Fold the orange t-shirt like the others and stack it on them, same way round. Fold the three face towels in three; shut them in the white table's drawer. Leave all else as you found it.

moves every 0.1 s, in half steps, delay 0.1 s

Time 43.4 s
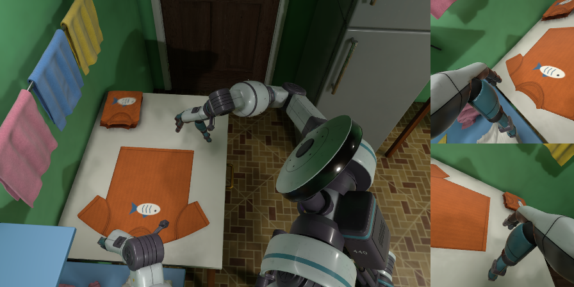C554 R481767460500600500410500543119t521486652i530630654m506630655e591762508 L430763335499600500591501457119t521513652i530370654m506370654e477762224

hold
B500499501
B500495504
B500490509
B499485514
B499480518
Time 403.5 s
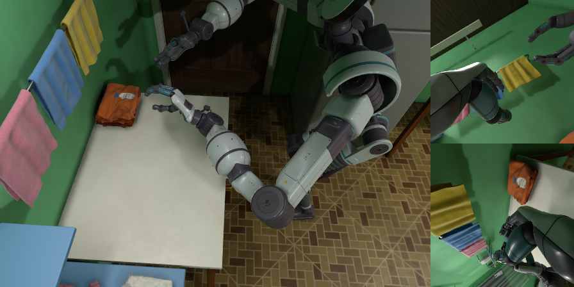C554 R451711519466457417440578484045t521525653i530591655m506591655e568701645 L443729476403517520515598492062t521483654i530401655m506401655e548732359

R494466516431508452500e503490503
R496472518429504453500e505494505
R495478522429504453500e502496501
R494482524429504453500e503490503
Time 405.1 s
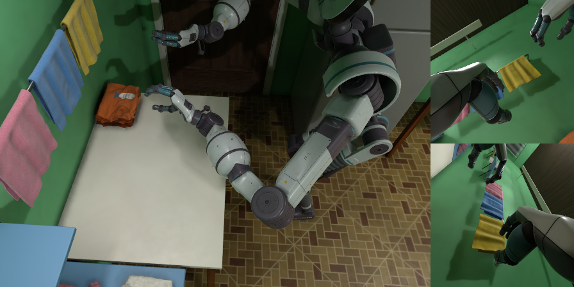C554 R446704542401494512492454412045t521525653i530591655m506591655e572693648 L443729476403517520515598492062t521483654i530401655m506401655e548732359

R503508518444500478500e502498501
R503506518447500481500e502496501
R505506517448500483500e503492503
R505504517450500484500e502496501
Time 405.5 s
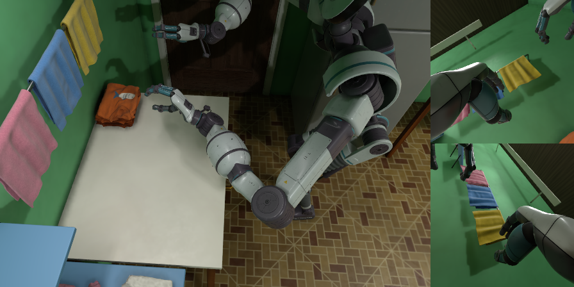C554 R446706546401512511484428432045t521525653i530591655m506591655e572692648 L443729476403517520515598492062t521483654i530401655m506401655e548732359

R504504515455502485500e500496500
R502504516458502489500e500496500
R504504515462502489500e500494500
R504504515464502491500e502496501
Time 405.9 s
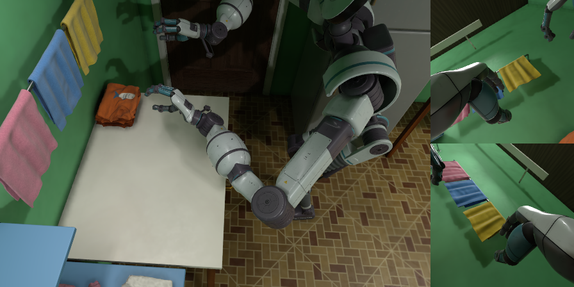C554 R447708549403525505475412460045t521525653i530591655m506591655e573691649 L443729476403517520515598492062t521483654i530401655m506401655e548732359

R504504514467502492500e500498500
R503502512471502493500e500498500
R503504512476502494500
R503500510478502495500e499500498
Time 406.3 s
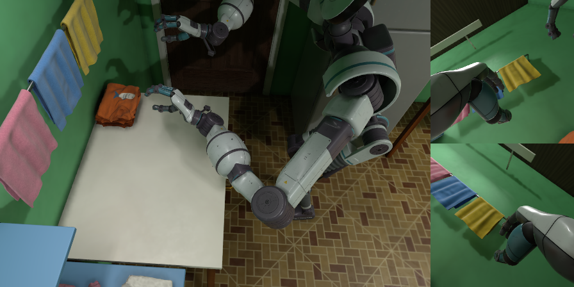C554 R448709551405532498469407483045t521525653i530591655m506591655e573691649 L443729476403517520515598492062t521483654i530401655m506401655e548732359

R503500510481502497500e497494497
R502500506485502498500
R500502506489502499500
R499502504493502498500
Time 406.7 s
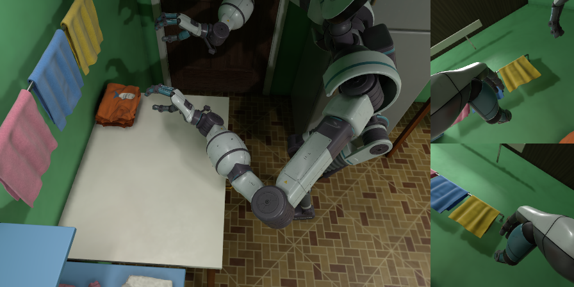C554 R449709553406534496467406494045t521525653i530591655m506591655e573691649 L443729476403517520515598492062t521483654i530401655m506401655e548732359

hold
hold
R493506489502498506500 L493498504501500504500
R482514480501498512500t500497500i500503500m500503500e471514483 L484496509500502508500
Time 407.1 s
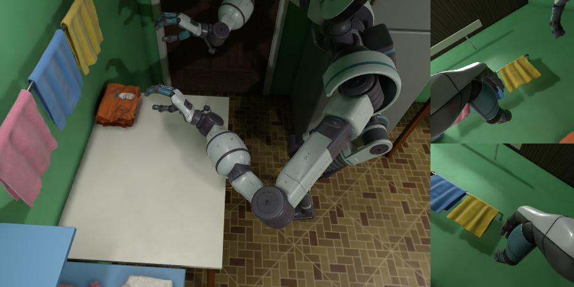C554 R448709553406533495467406495045t521525653i530591655m506591655e573691649 L442729476403516520514599492062t521483654i530401655m506401655e547732359

R469524471503498520500t500493500i500507500m500507500e455524473 L473498514499502513500
R459526463505496526500t500492500i500508500m500508500e444534461 L462496514498502517500
R453528457506496530500e435544449 L457490518499504521500
R449530456504496532500e431544444 L453488519498504523500
